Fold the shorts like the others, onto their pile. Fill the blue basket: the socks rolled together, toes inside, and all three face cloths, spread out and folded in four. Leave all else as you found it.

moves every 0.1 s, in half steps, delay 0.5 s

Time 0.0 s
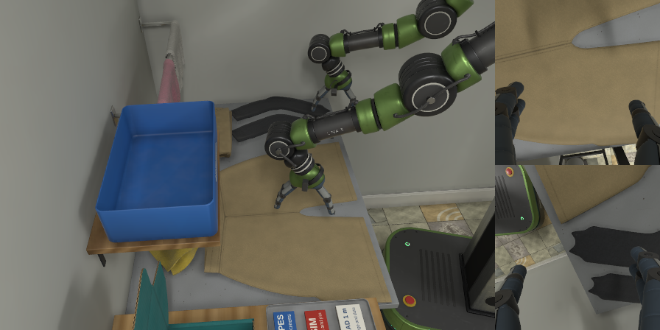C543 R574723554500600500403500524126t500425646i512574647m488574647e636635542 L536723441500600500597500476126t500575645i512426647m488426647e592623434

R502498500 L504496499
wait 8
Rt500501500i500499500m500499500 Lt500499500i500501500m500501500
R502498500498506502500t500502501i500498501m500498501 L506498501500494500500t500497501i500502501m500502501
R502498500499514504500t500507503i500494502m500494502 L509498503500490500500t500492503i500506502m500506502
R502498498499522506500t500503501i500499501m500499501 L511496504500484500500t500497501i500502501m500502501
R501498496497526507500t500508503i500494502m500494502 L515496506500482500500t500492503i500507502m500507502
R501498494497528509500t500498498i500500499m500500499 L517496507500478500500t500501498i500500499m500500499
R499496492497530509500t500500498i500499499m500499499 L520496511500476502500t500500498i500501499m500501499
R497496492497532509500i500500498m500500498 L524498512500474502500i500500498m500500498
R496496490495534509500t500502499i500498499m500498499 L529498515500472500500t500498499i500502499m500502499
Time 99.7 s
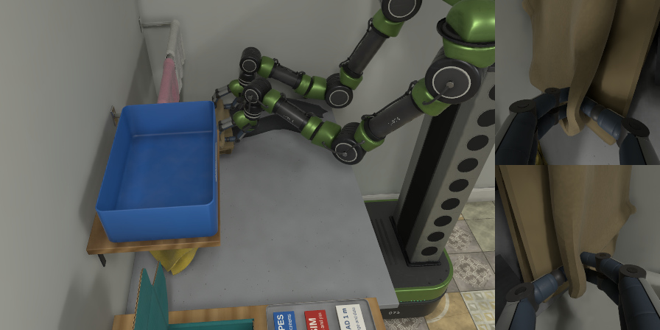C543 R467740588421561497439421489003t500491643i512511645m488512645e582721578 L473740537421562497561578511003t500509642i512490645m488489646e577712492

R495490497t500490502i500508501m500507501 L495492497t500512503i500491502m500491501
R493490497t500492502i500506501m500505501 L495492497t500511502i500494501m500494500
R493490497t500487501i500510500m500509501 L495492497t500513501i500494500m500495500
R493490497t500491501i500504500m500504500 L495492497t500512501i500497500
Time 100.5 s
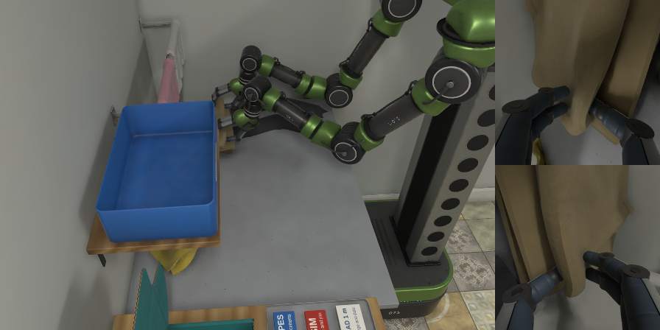C543 R467738588421562497439421489017t500483645i512517647m488517646e580720578 L472738537421562497561578511022t500519645i512480647m488480647e576711493

Rt500485500i500507500m500506500 L498498498t500515500i500494500m500495500
R500500500 Lm500496500
Rt500487501
R502504500t500488501m500502500 Lt500510501
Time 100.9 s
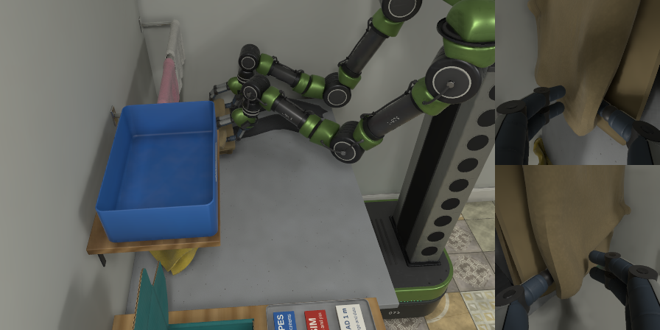C543 R466737587421561497439421489033t500474645i512524647m488524647e579719578 L471737537421562497561579512035t500528645i512475647m488475647e575710493

R506504499500500500500t500488501 L506504501
R512506500500500502500t500488501m500502500 L512504500498500502500t500508502i500499500m500499500
R522506500m500501500 L522506500499500504500
R533506503501500504500t500488502i500501500m500501500 L531506501m500499500
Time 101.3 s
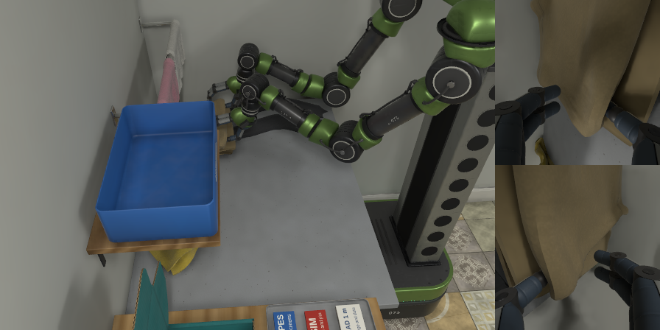C543 R465736587421561497440421489045t500468644i512530647m488530647e578719578 L470736537421561497561579512048t500534644i512470647m488470647e575710493

R541506504 L541506504501500504500
R547508503499500504500m500501500 L545506503501500504500i500499500m500499500
R549508502499500504500 L549508504499500506500
R551508504499500506500t500489501i500501500m500501500 L551508504m500499500
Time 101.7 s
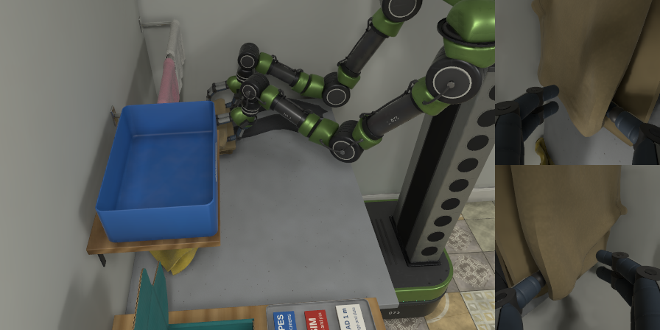C543 R465735587420561497440421489047t500467644i512531647m488531647e580720578 L471735537421561497560579511048t500534645i512469647m488469647e576711493

R549508504 L551508504499500506500
R549508504501500506500 L549506502
R547504503 L547504505499500506500t500510501
R545494503499502506500t500502500 L545496503499500506500t500507500
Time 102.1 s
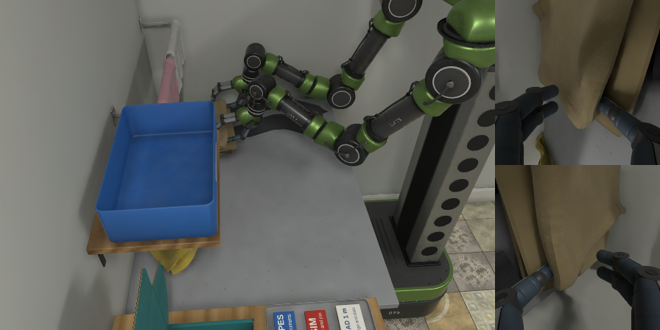C543 R471735588419559497442419489049t500466645i512532647m488532647e586722578 L476735537419559497558581512049t500534646i512468647m488468647e581714491

R545484503499502506500t500509499 L545486503499502508500t500496499
R547480503497502509500t500510499 L547480503499502508500t500493499
R545476503 L545478503t500493500
R541478502499500506500 L541476504499500506500t500496500
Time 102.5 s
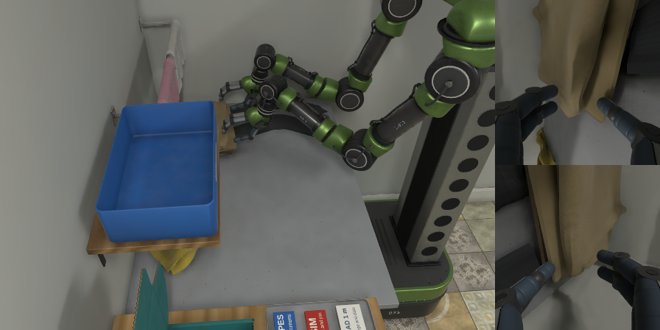C543 R479737588417556497444418489058t500457646i512533647m488532647e595725577 L484737538418557496556582511054t500539646i512468647m488467647e587718490

R533480501499500506500 L533480503499500506500
R524484500499500506500 L524484500499500506500
L514490500499500504500
hold
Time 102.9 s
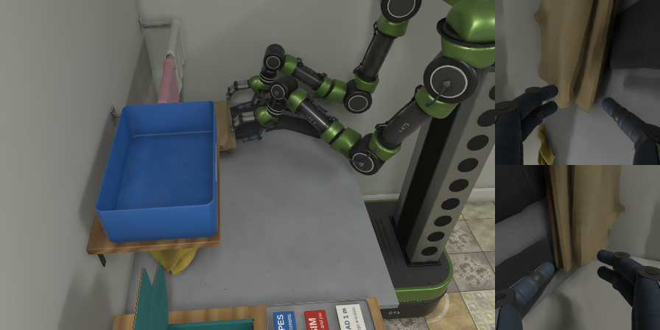C543 R486735589415553497447416490051t500464646i512533647m488532647e602727577 L491734539415553497553584510053t500537646i512468647m488467647e593720488

hold
hold
hold
hold
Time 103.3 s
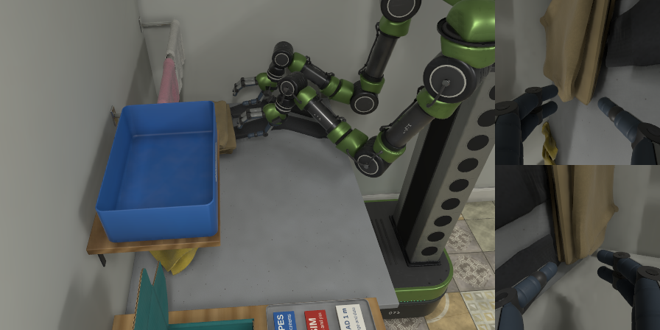C543 R491731590414550497450414491050t500466646i512533647m488532647e606727576 L496731539414550496550586510050t500535646i512468647m488467647e596721487

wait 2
R502500500
Re504490499 L502500500e502490498
Re508484499 Le503486495
Re510478498 Le505480495
Re512476498 Le507478493
Re512472498 L502500498e507476493
Re514468498 Le507472493
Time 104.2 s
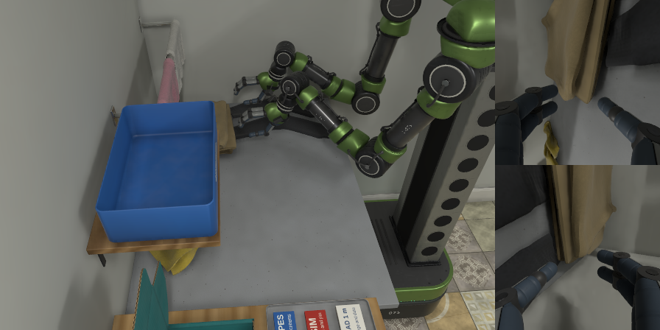C543 R491731590413550497451414491050t500466646i512533647m488532647e607727576 L496731539413550496549586509050t500535646i512468647m488467647e596721487

Re514466498 Le507468493
Re514462498 Le509464492
Re516458497 Le509462492
Re516454497 Le509458492
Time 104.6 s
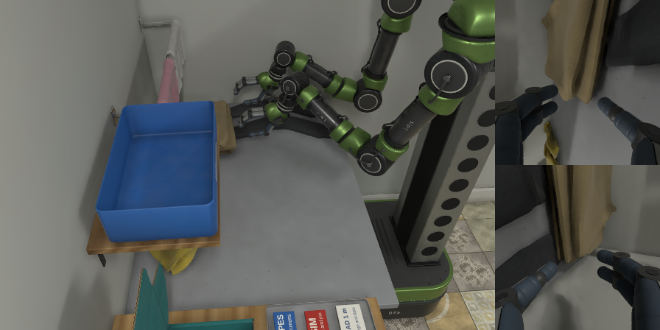C543 R491731590413550497451414491050t500466646i512533647m488532647e608723576 L496731539413550496549587509050t500535646i512468647m488467647e597718486

Re516452497 Le509454492
Re514448498 Le507452493
R502500498e514446498 Le507450493
Re512446498 Le507448493
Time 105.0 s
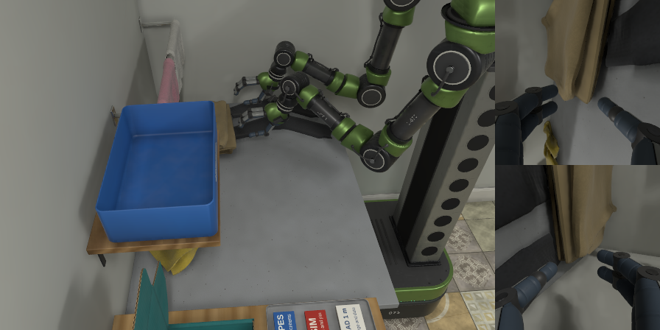C543 R491731590413550497451414491050t500466646i512533647m488532647e611717576 L496731539413550496549586509050t500535646i512468647m488467647e598712485

Re512444498 Le505448495
Re510444498 Le505446495
Re508444499 Le503446495
Re506444499 Le502446498
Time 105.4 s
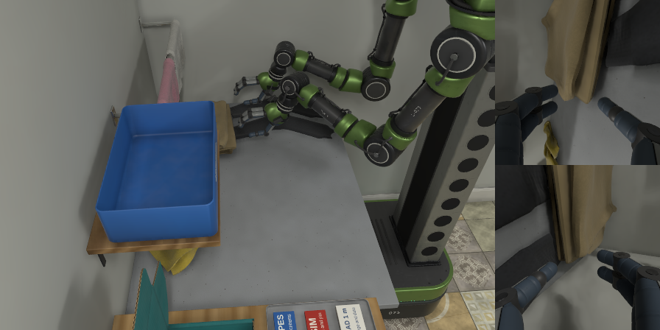C543 R491731590413550497451414491050t500466646i512533647m488532647e613709575 L496731539413550496549587509050t500535646i512468647m488467647e600705484

Re504444499 Le502446498
Re504444499 Le500444500
Re502444500 Le500444500
Re500444500 Le498444500
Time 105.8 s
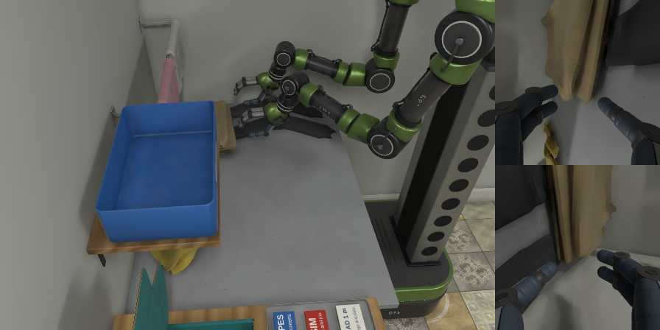C543 R491731590413550497451414491050t500466646i512533647m488532647e615700575 L496731539413550496549587509050t500535646i512468647m488467647e601696483

Re500444500 Le496444503
Re498444500 Le496442503
Re496444501 Le495442505
Re494444501 Le493442505
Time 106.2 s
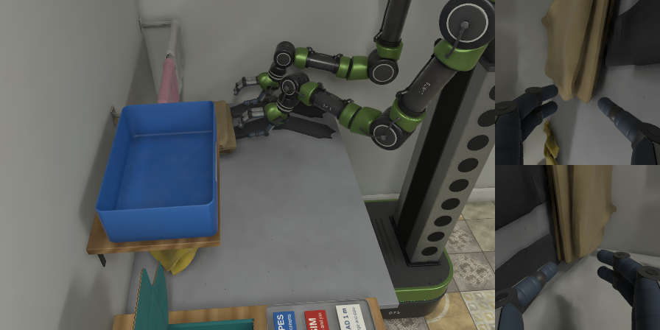C543 R491731590413550497451413491050t500466646i512533647m488532647e616691575 L496731539413550496549587509050t500535646i512468647m488467647e601687483

Re494444501 Le491442508
Re492444501 Le491440508
Re490444502 Le489440510
Re488444502 Le487438510
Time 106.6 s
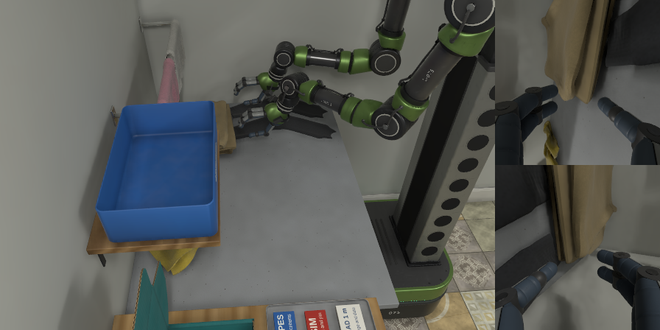C543 R491732590413550497451414491050t500466646i512533647m488532647e616682575 L496731539413550496549587509050t500535646i512468647m488467647e600678483

Re488444502 Le486438512
Re486444502 Le484438513
Re486450502 Le484444513
R502496500e488458502 Le486452512
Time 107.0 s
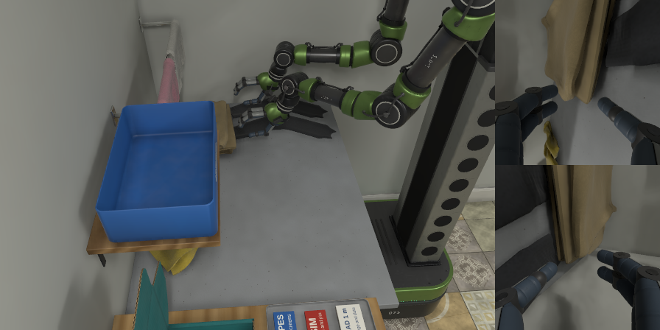C543 R491732590413550497451413491050t500466646i512533647m488532647e615674575 L496731539413550496549587509050t500535646i512468647m488467647e599668484

Re488464502 Le487458510
Re490470502 L502496500e487464510
Re490474502 Le489468510
Re492478501 Le491474508
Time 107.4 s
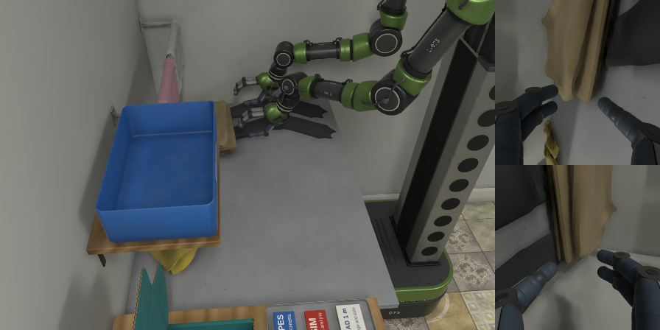C543 R491732590413550497451413491050t500466646i512533647m488532647e613665575 L496731539413550496549587509050t500535646i512468647m488467647e597659486

hold
R504496497e494486501 L502496498e493484505
Le494488503
R502496498
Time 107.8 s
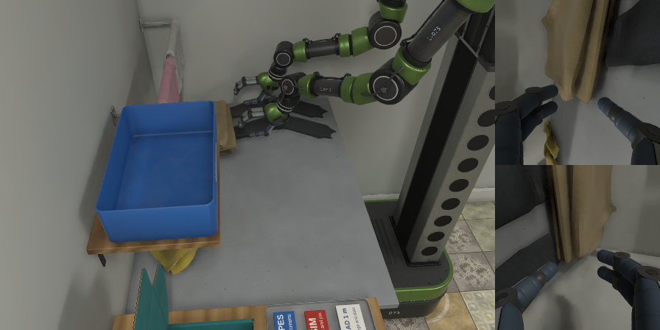C543 R491731590413550497451413491050t500466646i512533647m488532647e611659575 L496731539413550496549587509050t500535646i512468647m488467647e595653488

hold
hold
hold
B500503500
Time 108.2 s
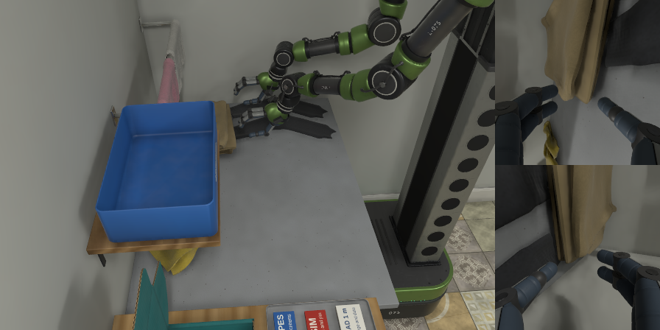C543 R491731590413550497451414491050t500466646i512533647m488532647e610657576 L496731539413550496549586509050t500535646i512468647m488467647e594650489

B499514500
B497528500
B496538500
B496538500
B497527501
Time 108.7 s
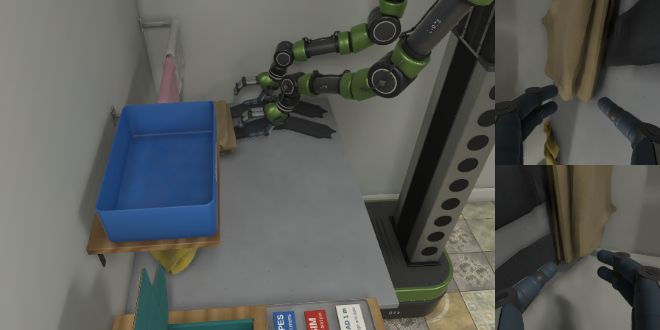C543 R491731590413550497451414491050t500466646i512533647m488532647e610657575 L496731539413550496549586509050t500535646i512468647m488467647e594649488

hold
hold
hold
hold
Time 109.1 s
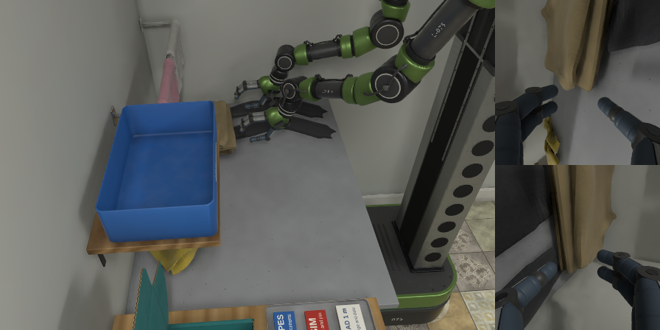C543 R493731578413550496451414491050t500466646i512533647m488532647e612657562 L498731528413550496549586509050t500535646i512468647m488467647e596650474

hold
hold
hold
hold
